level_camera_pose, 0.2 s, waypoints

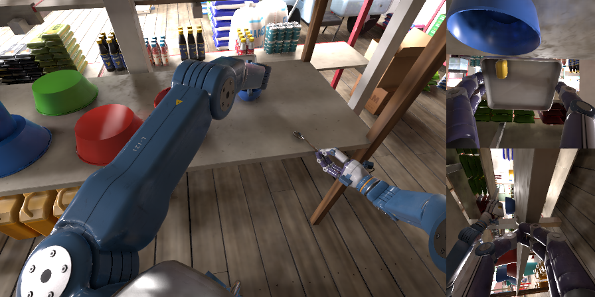R 327 559 477, -51 11 85, 11 99 -6, 0, tips 0 -2 143, 12 5 146, -12 4 145. L 73 442 821, -13 40 91, -99 -1 -14, 115, tips 0 66 146, 12 -66 147, -12 -66 148. Camera 1289, -1 75 67, 100 1 0
R582640369449511585511599494000t500500500i500500500m500500500 L518611455487540591401499486115t500500500i500500500m500500500

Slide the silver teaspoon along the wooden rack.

Rt500501500i500498499m500498500 L517611459486533593401498486100t500487502i500510502m500510502
